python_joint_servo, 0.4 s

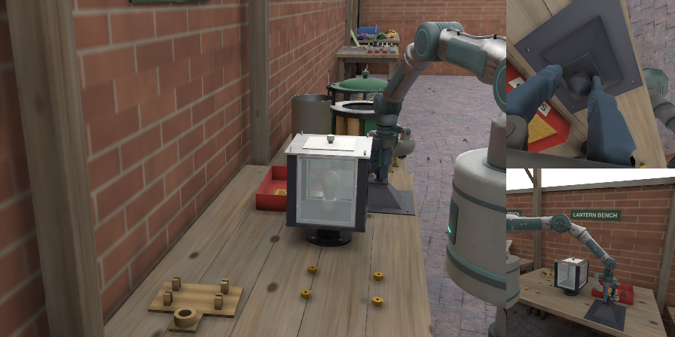R joints 59 76 56 1 48 -112, 405 -608 99, 1 0 -100, -80 60 -1, 47. Torso joints 327. Base. Camera 169 1271 684, 34 -90 -29, -94 -35 -1
arm.servo_j([1.021, 1.331, 0.970, 0.009, 0.831, -1.954])
arm.gripper.move(0.047)
torso.move(0.327)
base.move(0.000, 0.000, 0.000)

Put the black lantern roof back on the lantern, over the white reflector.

arm.servo_j([1.021, 1.326, 0.980, 0.006, 0.822, -1.956])
arm.gripper.move(0.027)
